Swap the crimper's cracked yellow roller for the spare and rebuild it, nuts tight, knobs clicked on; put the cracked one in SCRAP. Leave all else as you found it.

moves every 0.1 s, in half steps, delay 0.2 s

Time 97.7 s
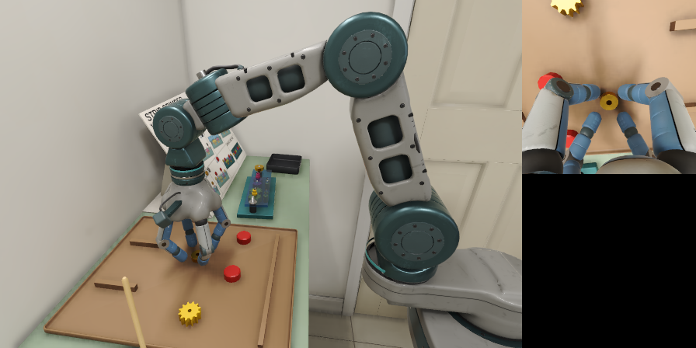C526 R467597368500600500449500586041t500470657i530500657m500530658r470500657e533506353

R520448559500556500500
R527460582500576500500
R533474595500588500500
R536488602498594499500
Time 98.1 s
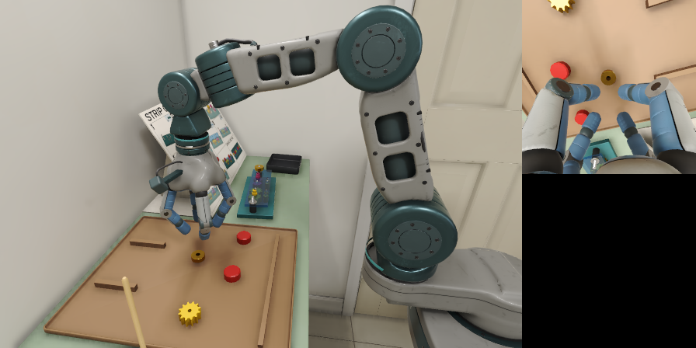C526 R471584377499600500477500597041t500470657i531500657m500530658r469500657e538504356

R537496605500596500500
R537500605500598500500
R537500605500598500500
R537500605500596500500
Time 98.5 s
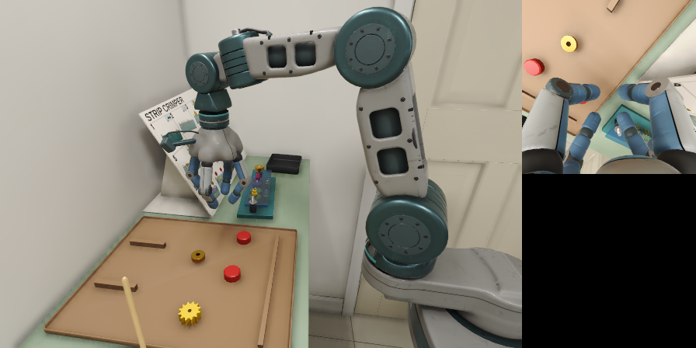C526 R477582396500600500537500593041t500470657i531500657m500530658r469500657e539505361

R537500605501596498500
R537500605501598498500
R537502605500598500500
R537502605502596501500
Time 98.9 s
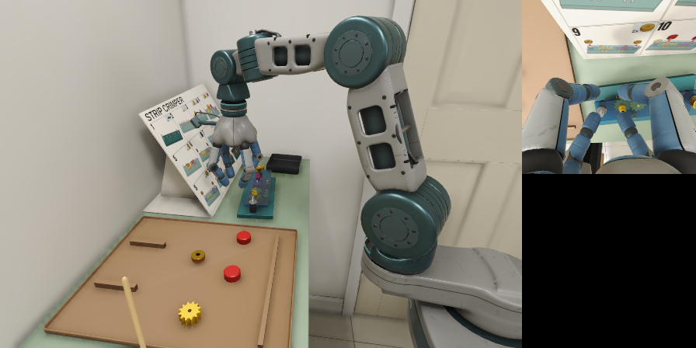C526 R485581419500600500589500546041t500470657i531500657m500530658r469500657e539507371

R536500602502596501500
R533500595502590501500
R529504586500580500500
R521508565500560500500
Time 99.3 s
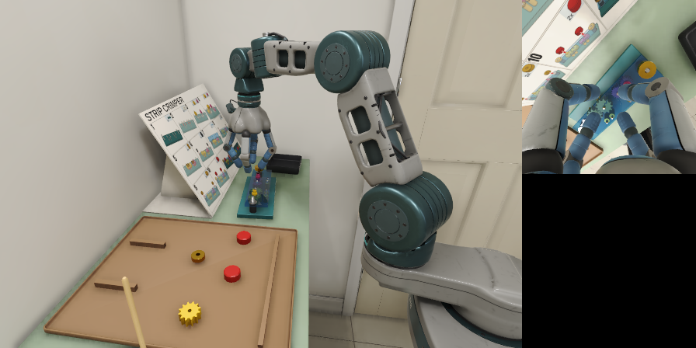C526 R493582441500600500597500476041t500470657i531500657m500530658r469500657e538512385

R512512538502536501500
R506510518503518499500
hold
R498502499500500500500
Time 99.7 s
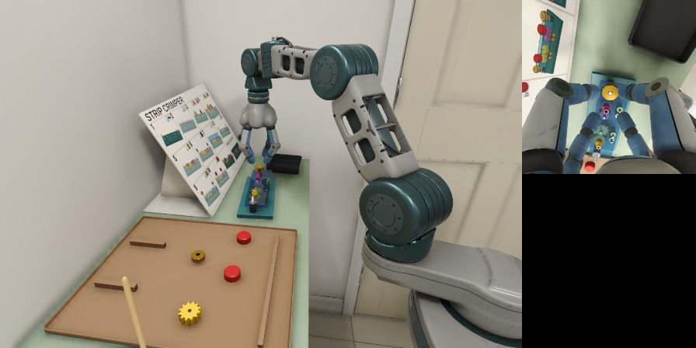C526 R498583455499600500575500434041t500470657i531500657m500530658r469500657e538517395

R500500500
R500500500
Rt500503500i497500500m500497500r503500500
R500502500t500504499i495500499m500494498r505500499
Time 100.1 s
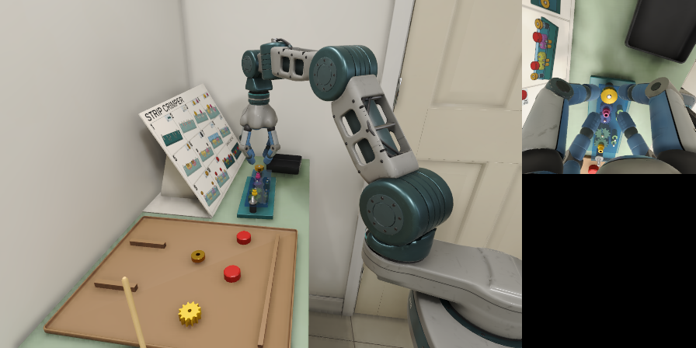C526 R498584456500600500575500433041t500470657i531500657m500530658r469500657e538517395

R500508500t500502500i497500500m500498500r503500500
R500516500t500504499i494500498m500493498r506500498
R501522498t500499500i501500500m500501500r499500500
R501526498i501500501m500501501r499500501
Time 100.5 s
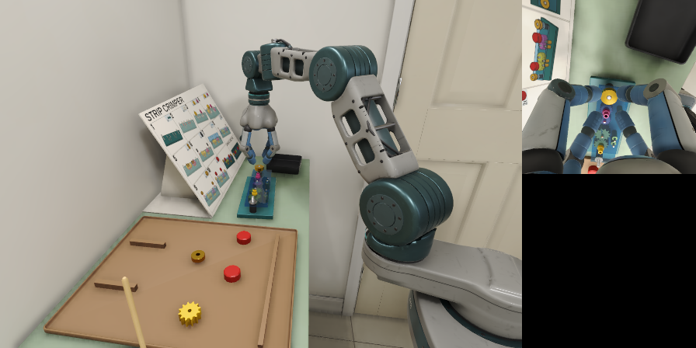C526 R498585456500600500575500434035t500473657i527500657m500527657r473500657e538517395

R500526500m500503501
R499518502
R502510501
hold
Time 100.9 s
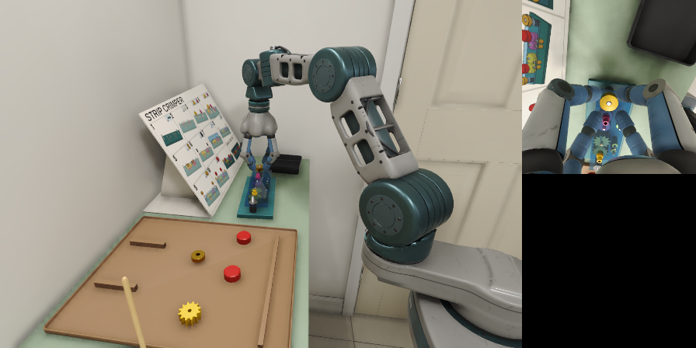C526 R498590456500600500575500434035t500472657i527500657m500526657r473500657e537518395

R500502500
hold
hold
hold
R500500500500498500500t500504500i495500500m500495500r505500500
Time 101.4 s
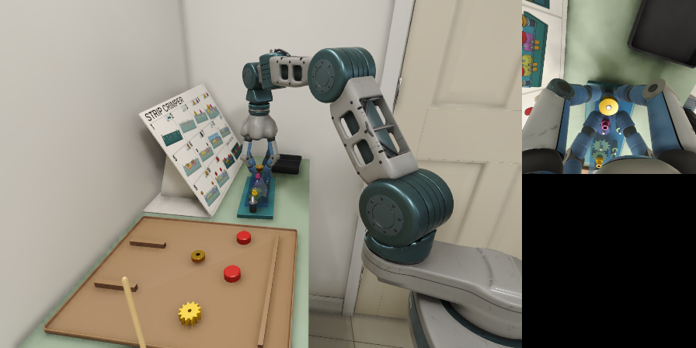C526 R498591456500600500575500434036t500472657i528500658m500527657r472500658e537518396

R500500500500496500500
R500500500500494500500i495500500r505500500
R500500500500486500500t500504501i495500500m500495500r505500500
R500500500500454500500t500504501
R500500500500420500500t500502500i499500500m500499500r501500500
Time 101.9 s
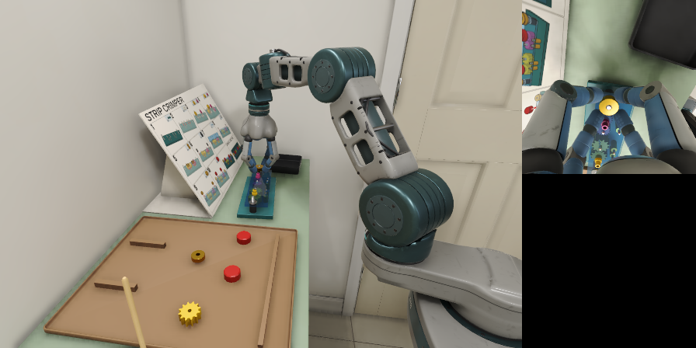C526 R498591456500600500577500437028t500476657i523500658m500523657r477500658e537518396

R500500500500398500500t500502498i493500497m500494497r507500497
R500500500500390500500t500507496i486500493m500486493r515500493
R500500500500386500500t500511494i480500489m500480489r520500489
R500500500500386500500i480500489m500480489r520500489
